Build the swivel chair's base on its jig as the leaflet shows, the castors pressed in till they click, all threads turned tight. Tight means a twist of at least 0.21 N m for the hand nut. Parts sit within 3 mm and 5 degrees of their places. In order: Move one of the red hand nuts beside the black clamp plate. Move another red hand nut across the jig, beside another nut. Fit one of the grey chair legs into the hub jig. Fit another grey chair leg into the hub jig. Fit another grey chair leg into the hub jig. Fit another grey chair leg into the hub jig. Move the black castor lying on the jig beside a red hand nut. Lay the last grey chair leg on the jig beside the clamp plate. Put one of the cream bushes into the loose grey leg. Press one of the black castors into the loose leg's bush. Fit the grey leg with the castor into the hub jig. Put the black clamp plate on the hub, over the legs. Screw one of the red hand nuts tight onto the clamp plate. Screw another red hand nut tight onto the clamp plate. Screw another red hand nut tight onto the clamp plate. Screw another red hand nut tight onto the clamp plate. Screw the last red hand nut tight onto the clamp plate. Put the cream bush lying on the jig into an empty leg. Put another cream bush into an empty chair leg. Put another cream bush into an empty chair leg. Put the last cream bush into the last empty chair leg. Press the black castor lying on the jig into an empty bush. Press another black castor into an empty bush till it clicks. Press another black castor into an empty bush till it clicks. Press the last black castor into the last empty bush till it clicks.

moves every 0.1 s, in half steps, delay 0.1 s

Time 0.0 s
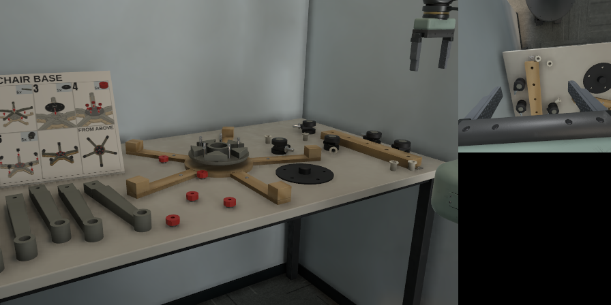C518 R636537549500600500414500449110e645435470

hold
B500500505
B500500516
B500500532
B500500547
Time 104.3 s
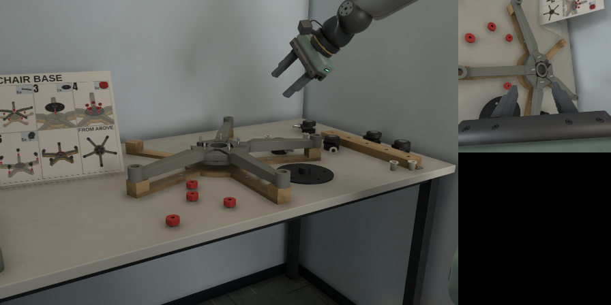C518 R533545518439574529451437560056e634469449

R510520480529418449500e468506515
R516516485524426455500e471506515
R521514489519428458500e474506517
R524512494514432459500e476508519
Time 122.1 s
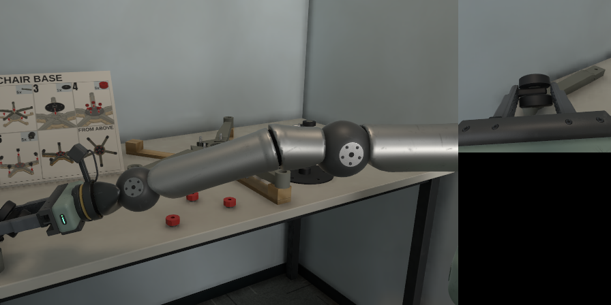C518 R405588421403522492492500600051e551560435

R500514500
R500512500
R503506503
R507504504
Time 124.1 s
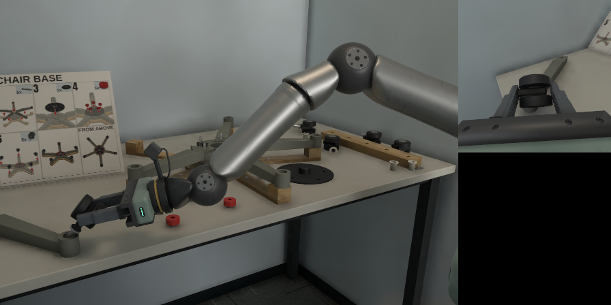C518 R434591435403521492492500600051e561527467

hold
hold
R500488500
R502478501501500498500
R509472505508500491500
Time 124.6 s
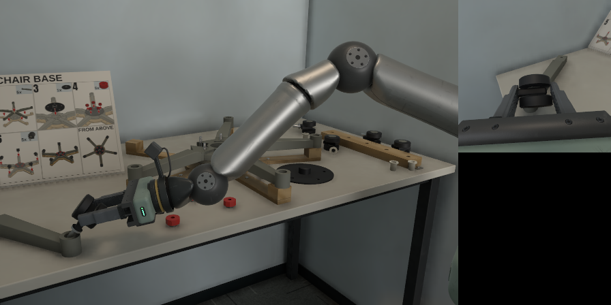C518 R434590435403522492492500600051e561526467

R518474510513500482500
R531484516521502470500
R538498523527502463500
R540502522527502463500
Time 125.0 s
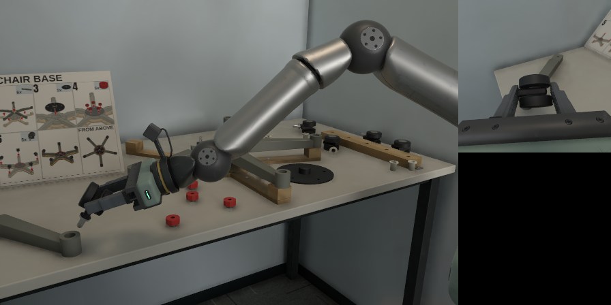C518 R439585438408538496491488599051e568511456

R537506525525502466500
R532506521522500469500
R531504519519500469500
R534502519521500468500
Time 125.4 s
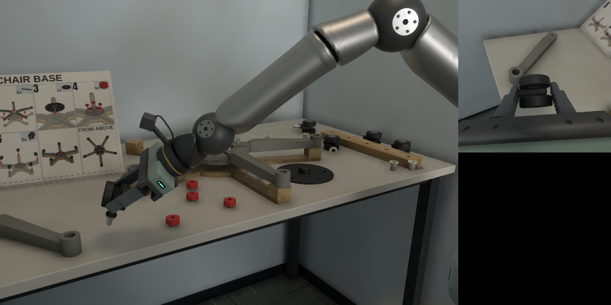C518 R447587443420560505486474596051e572504434

R540504522525498463500
R551506529530496454500e504522426
R563506537535494443500
R574506544538492432500
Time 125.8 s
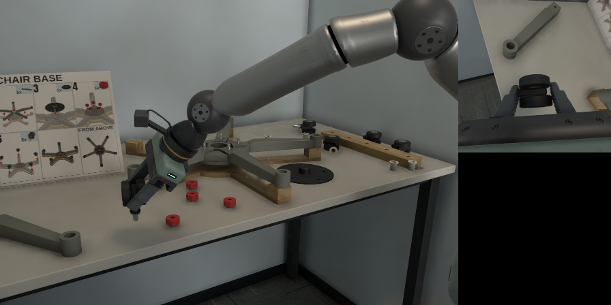C518 R457588449442580516473462589051e573508417

R579506546539492425500
R585504548538490421500
R587504550535488418500
R585512548532490416500
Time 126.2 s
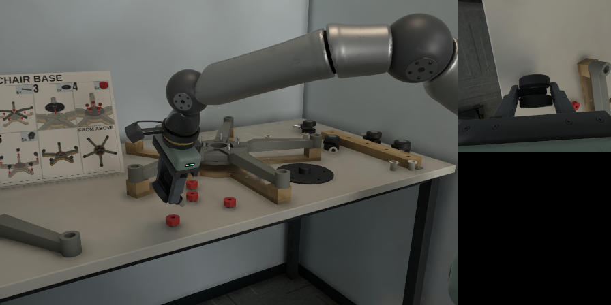C518 R475588459490592538444463574051e566518416

R584524547529490416500
R576536543525492423500
R566542537518494434500
R544544526511498454500
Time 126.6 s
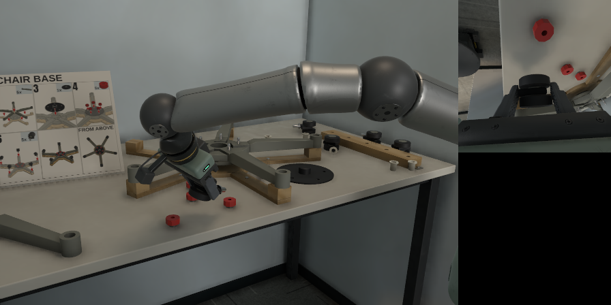C518 R493594468537574556424489564051e558536419

R524540516507500474500
R510536506
R503532503501500496500
R500522500
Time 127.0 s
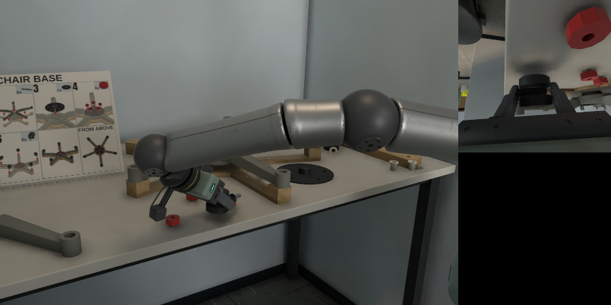C518 R497602471549564559423500564051e555544421

R500514500
R501506498
hold
hold
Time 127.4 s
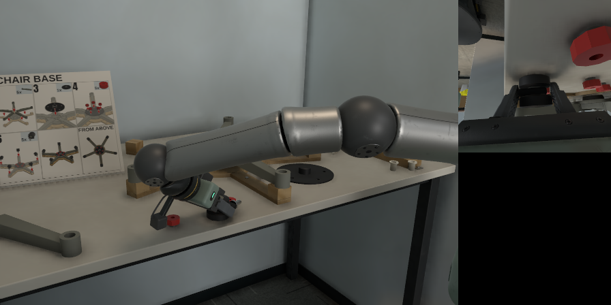C518 R497604471549564559423500564051e555545421

R500502500500500500520
hold
R500502500
hold
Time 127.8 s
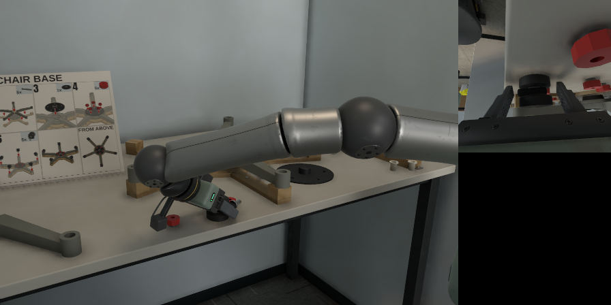C518 R497605471549564559423500564071e555546421

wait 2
R500496500
R500484500e500482497
R500466500e500464497
R500454500e501454498
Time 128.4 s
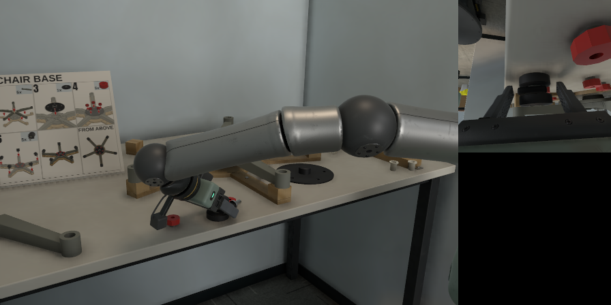C518 R497602471549564559423500564071e555541421

R500450500e501450498
R500444500e503448500
R500448500e500452500
R499458502e500456500
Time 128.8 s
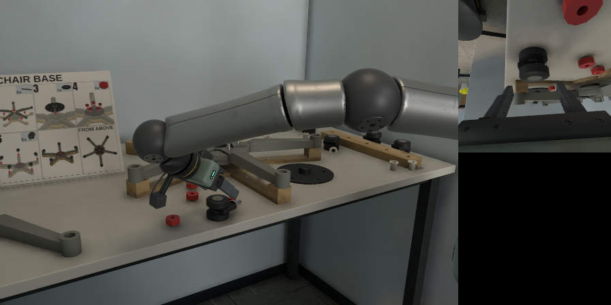C518 R497590471549564559423500564071e555530420

R500470500e500462500
R500486500
hold
hold
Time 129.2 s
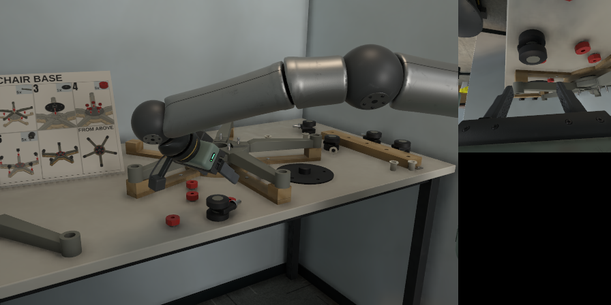C518 R497585471549564559423500564071e555526421

hold
hold
R484502488492488503500
R465502477482474505489
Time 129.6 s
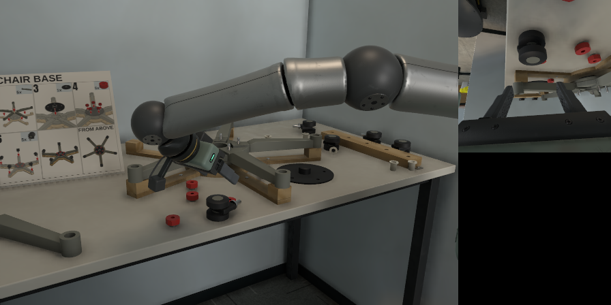C518 R497585471548564559422501563071e555525420

R439504460472452507500
R416506447467434511500
R402506435470420513500
R395506432477412514500
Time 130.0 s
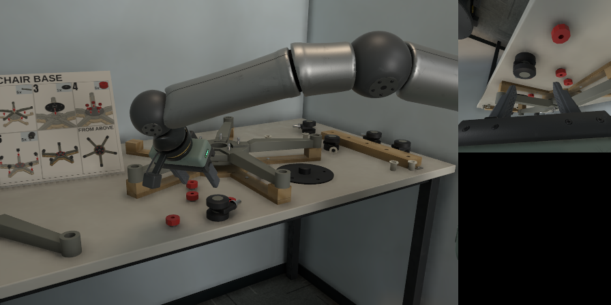C518 R482586461520579558404505526060e558517417

R395502429488410516500
R395500429498410520500
R395498429510410522500
R395496429520412523500
